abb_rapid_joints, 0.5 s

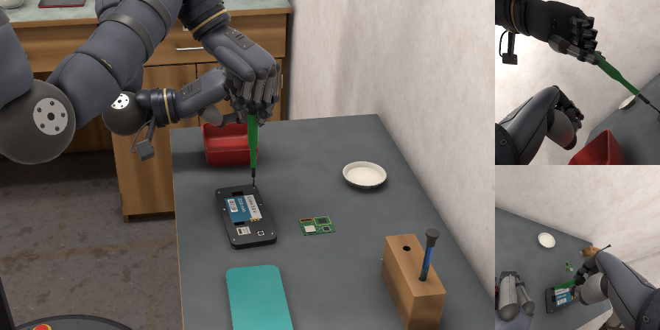R joints 26 9 -60 104 -14 -108 73, 457 -38 1019, 0 -12 -99, 93 -37 5, 3, tips 16 35 124, 16 59 125, 6 45 63, -10 43 56, -22 42 50. L joints 19 18 -87 81 -76 -91 106, 460 76 962, 84 25 -49, -51 3 -86, 0, tips 21 -44 80, 18 -48 125, 6 -43 74, -10 -40 67, -22 -39 60. Torso joints 920. Base. Camera 509 -868 1489, -6 83 -56, 100 7 -1
T_ROB_R: MoveAbsJ [26.2,9.0,-60.3,104.1,-13.9,-107.5,72.6], vmax, fine, tool0;
T_ROB_R: g_MoveTo 2.5;
T_ROB_R: Set_thumb [15.6,34.5,123.9];
T_ROB_R: Set_index [15.7,59.1,124.8];
T_ROB_R: Set_middle [6.4,45.1,63.0];
T_ROB_R: Set_ring [-10.3,43.0,55.9];
T_ROB_R: Set_little [-22.1,42.1,50.4];
T_ROB_L: MoveAbsJ [18.7,18.4,-86.8,80.7,-75.8,-90.9,106.5], vmax, fine, tool0;
T_ROB_L: g_MoveTo 0.0;
T_ROB_L: Set_thumb [20.9,-44.3,80.4];
T_ROB_L: Set_index [17.6,-47.9,124.6];
T_ROB_L: Set_middle [6.0,-43.4,74.3];
T_ROB_L: Set_ring [-10.1,-39.8,66.6];
T_ROB_L: Set_little [-22.3,-38.7,59.9];
Set_torso [920.4];
Set_base [0.0,0.0,0.0];

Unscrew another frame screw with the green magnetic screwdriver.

T_ROB_R: MoveAbsJ [26.2,9.1,-60.1,104.3,-13.8,-107.8,72.3], vmax, fine, tool0;
T_ROB_R: g_MoveTo 0.0;
T_ROB_R: Set_thumb [17.7,53.4,117.2];
T_ROB_R: Set_index [18.7,41.2,117.9];
T_ROB_R: Set_middle [6.3,45.1,63.0];
T_ROB_R: Set_ring [-10.6,42.4,55.6];
T_ROB_R: Set_little [-21.7,42.2,50.4];
T_ROB_L: Set_thumb [21.0,-44.0,79.8];
T_ROB_L: Set_index [17.2,-47.6,124.3];
T_ROB_L: Set_middle [6.0,-43.2,74.8];
T_ROB_L: Set_ring [-10.1,-39.9,66.5];
T_ROB_L: Set_little [-22.1,-38.9,60.0];
Set_base [0.2,-0.1,0.0];
